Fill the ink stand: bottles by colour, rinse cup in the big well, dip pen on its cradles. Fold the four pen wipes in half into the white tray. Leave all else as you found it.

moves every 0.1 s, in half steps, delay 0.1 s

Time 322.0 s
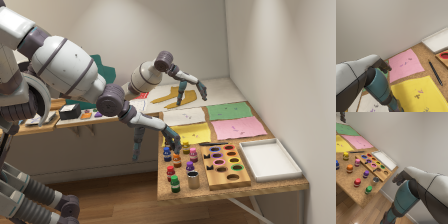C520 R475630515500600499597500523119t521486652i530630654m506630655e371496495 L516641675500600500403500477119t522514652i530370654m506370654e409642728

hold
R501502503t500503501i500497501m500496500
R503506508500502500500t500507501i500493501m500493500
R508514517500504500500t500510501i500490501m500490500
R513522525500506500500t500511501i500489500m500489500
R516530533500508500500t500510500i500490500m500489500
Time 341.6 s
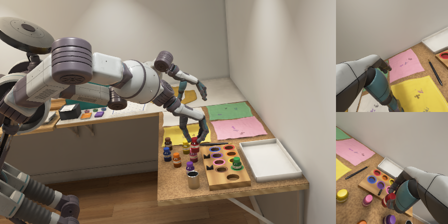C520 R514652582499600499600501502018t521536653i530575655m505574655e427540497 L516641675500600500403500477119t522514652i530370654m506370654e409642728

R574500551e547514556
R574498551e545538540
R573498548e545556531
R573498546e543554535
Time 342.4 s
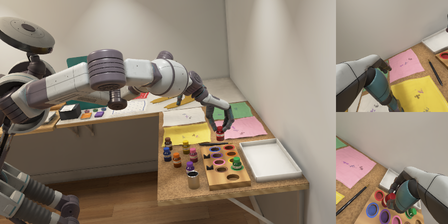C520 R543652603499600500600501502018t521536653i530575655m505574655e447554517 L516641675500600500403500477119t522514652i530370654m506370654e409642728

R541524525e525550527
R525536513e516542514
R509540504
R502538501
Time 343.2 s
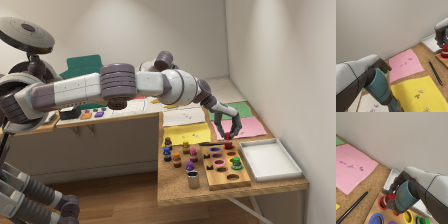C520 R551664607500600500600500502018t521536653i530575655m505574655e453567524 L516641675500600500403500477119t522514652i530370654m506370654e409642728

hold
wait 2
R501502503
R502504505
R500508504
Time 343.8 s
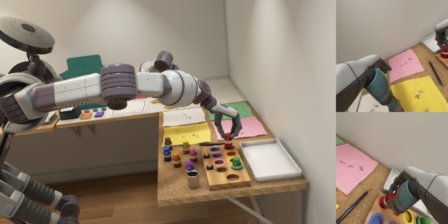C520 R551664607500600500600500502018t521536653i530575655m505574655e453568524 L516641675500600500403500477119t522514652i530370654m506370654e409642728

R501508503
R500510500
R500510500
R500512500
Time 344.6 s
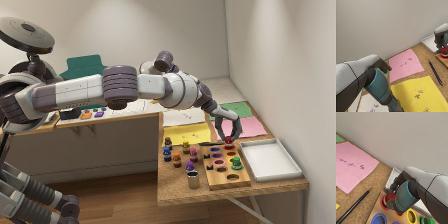C520 R551669608500600500600500502018t521536654i530575655m505574655e454570526 L516641675500600500403500477119t522514652i530370654m506370654e409642728

R500510500t501513497i499489496m501498499
R500510500
R500508500
R500500500
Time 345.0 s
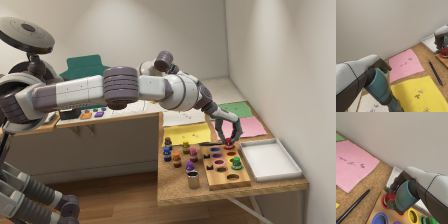C520 R551671608500600500600500502018t520536654i530574655m506574655e454571526 L516641675500600500403500477119t522514652i530370654m506370654e409642728

hold
hold
hold
Rt504514497
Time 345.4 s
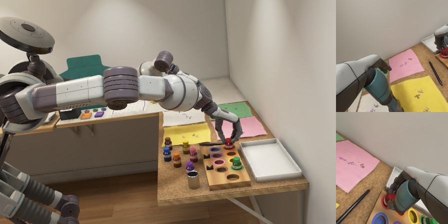C520 R551671608500600500600500502018t519536654i530574655m506574655e454571526 L516641675500600500403500477119t522514652i530370654m506370654e409642728

hold
Rt503512497i499491497
Rt501506499i500496499m500499500
Rt499500500i501500500m500501500
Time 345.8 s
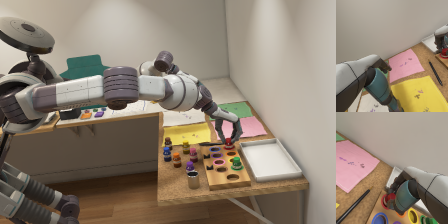C520 R551671608500600500600500502018t520536654i530574655m506574655e454571526 L516641675500600500403500477119t522514652i530370654m506370654e409642728

Rt499499500i500501500
Rm500501500
Rt500499500i499501500m500501500
Rt500498500i500502500m500502500
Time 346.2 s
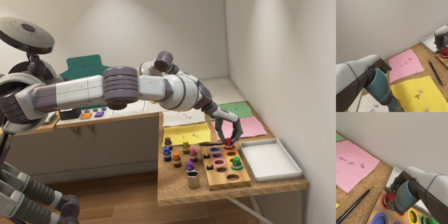C520 R551671608500600500600500502021t519534654i530576655m506576655e454571526 L516641675500600500403500477119t522514652i530370654m506370654e409642728

Rt501495500i500507500m500507500
Rt502493499i500511499m500510499
Rt502492499i500512499m500512499
Rt501495500i500508500m500508500
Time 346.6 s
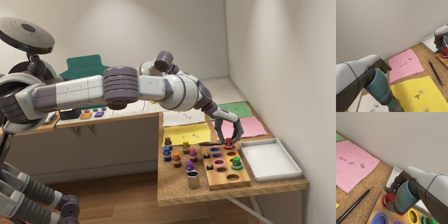C520 R551671608500600500600500502032t520529654i530582655m506582655e454571526 L516641675500600500403500477119t522514652i530370654m506370654e409642728

Rt501499500
hold
hold
R500492500
R500484500
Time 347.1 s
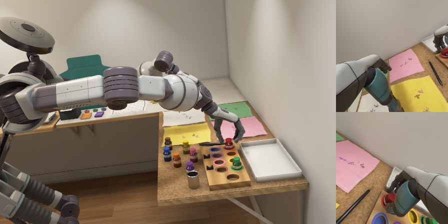C520 R551671608500600500600500502043t521526653i530590655m506589655e454571526 L516641675500600500403500477119t522514652i530370654m506370654e409642728

R498470499
R496462500
R486454502
R471454507
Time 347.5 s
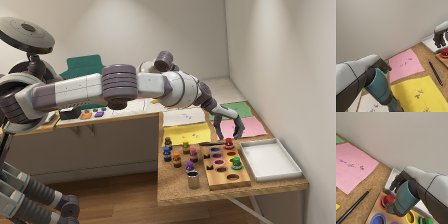C520 R551666608500600500600500502043t521526653i530590655m506589655e454568525 L516641675500600500403500477119t522514652i530370654m506370654e409642728

R447470511
R425488515
R415502519e486488474
R415502519e488494477
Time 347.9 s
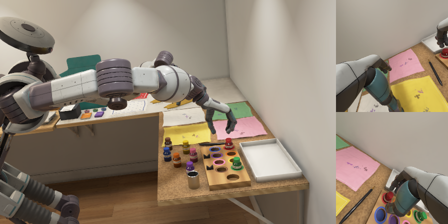C520 R541659610500600500600500502043t521526653i530590655m506589655e451562521 L516641675500600500403500477119t522514652i530370654m506370654e409642728

R415504519
R415504519
R415504519
R417502518
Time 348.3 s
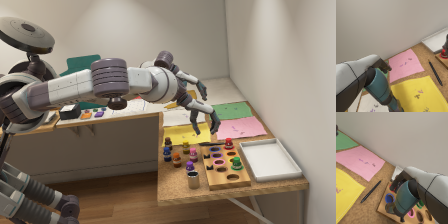C520 R526659613501600500600499502043t521526653i530590655m506589655e448561516 L516641675500600500403500477119t522514652i530370654m506370654e409642728

R422502517
R429508516e498502495
R443520514
R461534509
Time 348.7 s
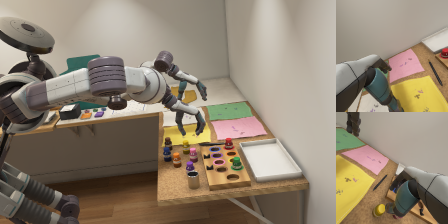C520 R509660617501600500600499502043t521526653i530590655m506589655e447559515 L516641675500600500403500477119t522514652i530370654m506370654e409642728

R480542504
R493542501
R499536502
R500530500
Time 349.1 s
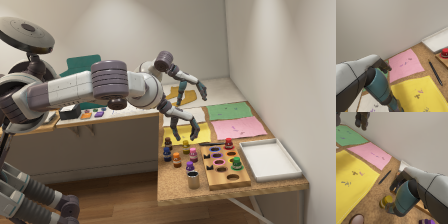C520 R502667619500600500600500502043t521526653i530590655m506589655e448563516 L516641675500600500403500477119t522514652i530370654m506370654e409642728

R500520500
R501514498
R500508500
hold
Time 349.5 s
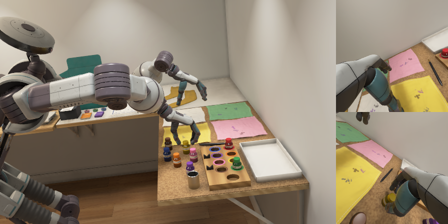C520 R502672619500600500600500502043t521526653i530590655m506589655e449565517 L516641675500600500403500477119t522514652i530370654m506370654e409642728

hold
hold
Rt500505500i500495500m500496500
Rt500506500i500494500m500495500
Rt500506500i500494500m500495500
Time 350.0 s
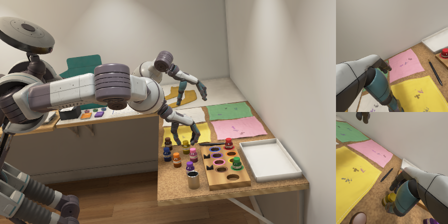C520 R502673619500600500600500502039t522528653i530587655m506588655e450565517 L516641675500600500403500477119t522514652i530370654m506370654e409642728

Rt500505500i500494500m500495500
Rt500504500i500494500m500495500
Rt500504500i500494500m500495500
Rt500504500i500494500m500495500
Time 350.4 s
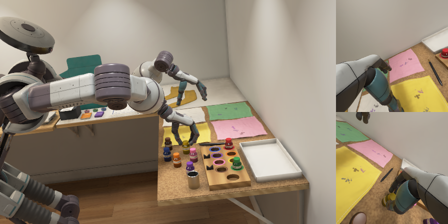C520 R502673619500600500600500502026t522534653i530580655m506581655e450565517 L516641675500600500403500477119t522514652i530370654m506370654e409642728

Rt500504500i500494500m500495500
Rt500499500m500495500
Ri500499499m500495500
Rm500495500
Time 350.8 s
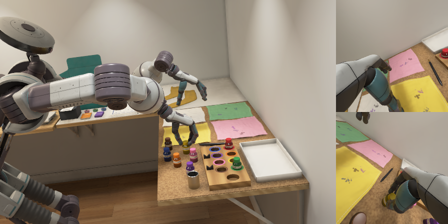C520 R502672619500600500600500502020t521535654i530576656m506576655e450565517 L516641675500600500403500477119t522514652i530370654m506370654e409642728

Rm500498500
Rt500507499i500495499m500499499
Rt500511498i500492499
Rt500508498i500494499
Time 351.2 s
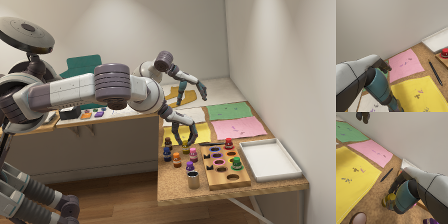C520 R502673619500600500600500502020t522534654i530575654m506574655e450565517 L516641675500600500403500477119t522514652i530370654m506370654e409642728

Rt500508498m500498499
Rt501509498i499494498m500497499
hold
hold
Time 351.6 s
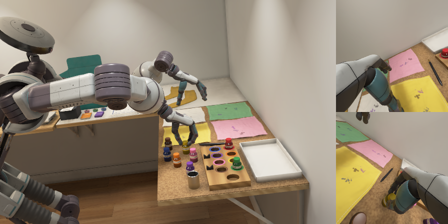C520 R502673619500600500600500502018t521535653i530574655m506574655e450565517 L516641675500600500403500477119t522514652i530370654m506370654e409642728

hold
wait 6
R500494500
R500484500
R500468500
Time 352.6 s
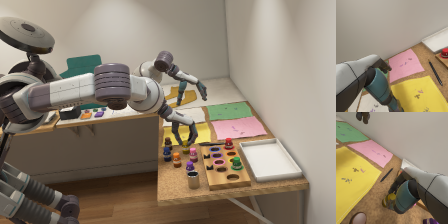C520 R502672619500600500600500502018t521535653i530574655m506574655e450565517 L516641675500600500403500477119t522514652i530370654m506370654e409642728

R500456500
R500440500
R502430496t501511498i500492498e484470486
R517430488t501513497m500497498e481474478
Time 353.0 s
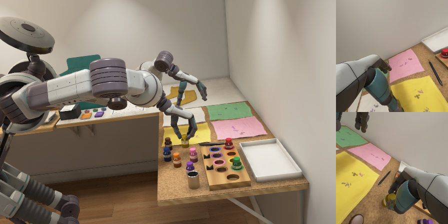C520 R502662618500600500600500502018t521535653i530574655m506574655e448561515 L516641675500600500403500477119t522514652i530370654m506370654e409642728

R531440475i500491497
R550462457
R563486447
R570500442
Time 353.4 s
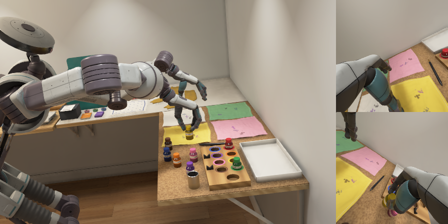C520 R507652614500600500600500502018t521535653i530573655m506574654e444556510 L516641675500600500403500477119t522514652i530370654m506370654e409642728

R571500440
R568498441
R568498441e492518479
R568500441e493516481
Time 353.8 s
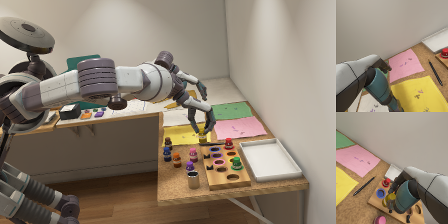C520 R524652600499600500600501502018t521535653i530573655m506574654e441557505 L516641675500600500403500477119t522514652i530370654m506370654e409642728

R568500441e495512487
R570498442
R568500443
R565500444
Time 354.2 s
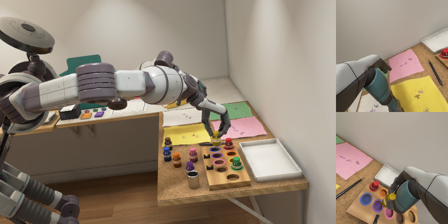C520 R538652588499600500600501502018t521535653i530573655m506574654e440560503 L516641675500600500403500477119t522514652i530370654m506370654e409642728

R561502448
R550512457
R539524467
R524534480
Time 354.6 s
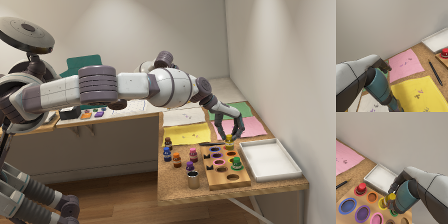C520 R549654578499600500600501502018t521535653i530573655m506574654e441562503 L516641675500600500403500477119t522514652i530370654m506370654e409642728

R510540492
R501538498
R500530500t503513497i499491497m500497499e504520500
R500522500501500498500
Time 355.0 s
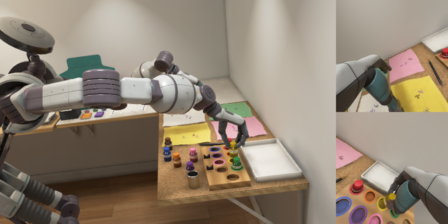C520 R552661576499600500600501502018t521535653i530573655m506574654e443566504 L516641675500600500403500477119t522514652i530370654m506370654e409642728

R500516500
R500508500
hold
hold
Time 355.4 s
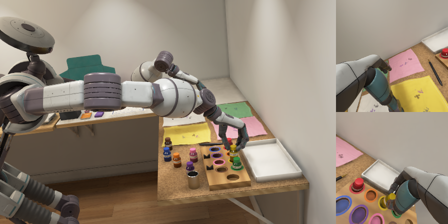C520 R552664576500600500600500502018t521535653i530574655m505574654e443568504 L516641675500600500403500477119t522514652i530370654m506370654e409642728

hold
R499502502
R498504504
R498508505
R500508504
R501510503
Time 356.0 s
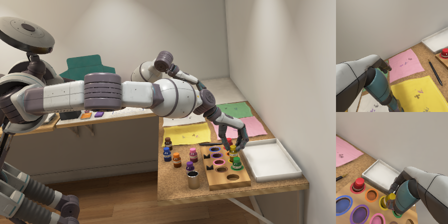C520 R551665577500600500600500502018t521535653i530574655m505574654e443569504 L516641675500600500403500477119t522514652i530370654m506370654e409642728

R500510500
R500510500
R500510500
R500510500
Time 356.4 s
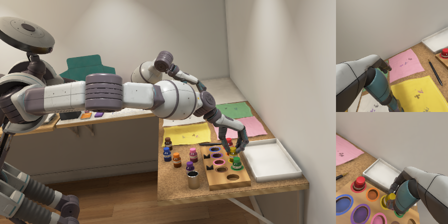C520 R551667577500600500600500502018t521535653i530574655m505574654e444569505 L516641675500600500403500477119t522514652i530370654m506370654e409642728

R500512500t501513497i500490497m501498500
R499512502
R499512502
R500510500
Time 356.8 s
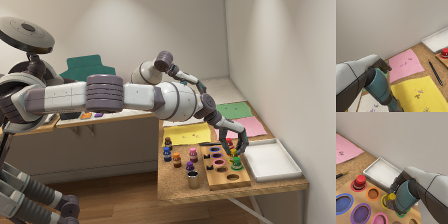C520 R551670577500600500600500502018t521536653i530574655m506574655e444570505 L516641675500600500403500477119t522514652i530370654m506370654e409642728

R500508500
R500500500
hold
R500500500
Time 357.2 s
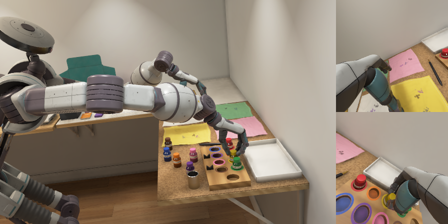C520 R551671577500600500600500502018t521536653i530573655m506574655e444571506 L516641675500600500403500477119t522514652i530370654m506370654e409642728

hold
hold
hold
Rt502508498i499493498m500498499
Rt500502500i500498500m500499500
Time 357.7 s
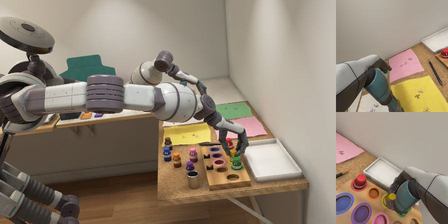C520 R551671577500600500600500502018t521536653i530573655m506574655e444571505 L516641675500600500403500477119t522514652i530370654m506370654e409642728

Rt500499500i500501500m500501500
hold
Rt500500499i500501500m500502500
Rt500499500i500501500
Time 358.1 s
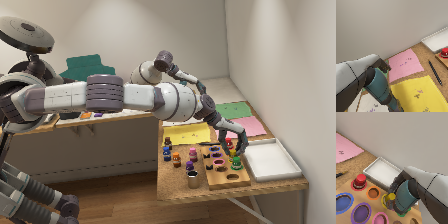C520 R551671577500600500600500502021t521534654i531575655m506575655e444571505 L516641675500600500403500477119t522514652i530370654m506370654e409642728

Rt500497500i500504500m500504500
Rt500493500i500510499m500509500
Rt501492500i500512500m500511500
Rt501493500i499511500m500511500
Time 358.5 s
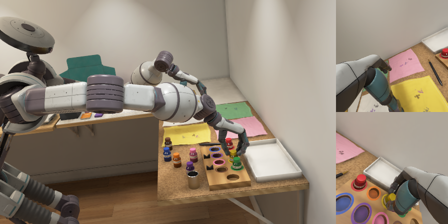C520 R551671577500600500600500502028t520531653i531579655m506579655e444571505 L516641675500600500403500477119t522514652i530370654m506370654e409642728

Rt501497500
Rt500500499
Rt500501500
Rt500501500
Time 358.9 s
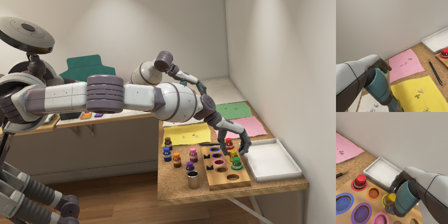C520 R551671577500600500600500502044t521526653i530590655m506590655e444571506 L516641675500600500403500477119t522514652i530370654m506370654e409642728

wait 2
R500492500
R500484500
R500470500
R497460501
R485452504
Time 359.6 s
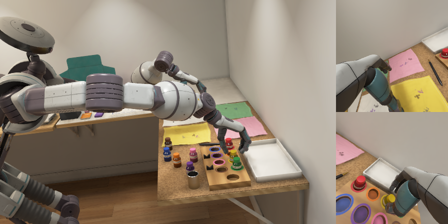C520 R551668577500600500600500502044t521526653i530590655m506590655e444569505 L516641675500600500403500477119t522514652i530370654m506370654e409642728

R466454507
R440472510
R422490513
R412502515e473496464
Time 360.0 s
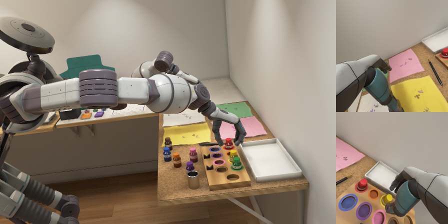C520 R545659579501600500600499502044t521526653i530590655m506590655e440564501 L516641675500600500403500477119t522514652i530370654m506370654e409642728

R412504515e473500464
R413504518e476502470
R413504518e477500472
R411504517e477502472
